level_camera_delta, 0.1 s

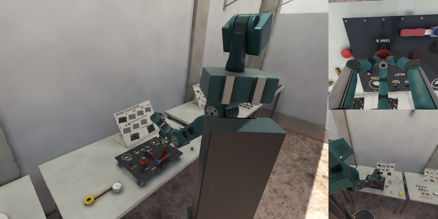R 35 770 1053, 0 100 0, -97 0 -23, 18, tips 0 -16 152, 15 9 152, -15 9 152. Base. Camera 899, 2 42 91, 100 -4 0

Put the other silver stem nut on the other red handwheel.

R500501500500445501504t500498500i502501500m498501500
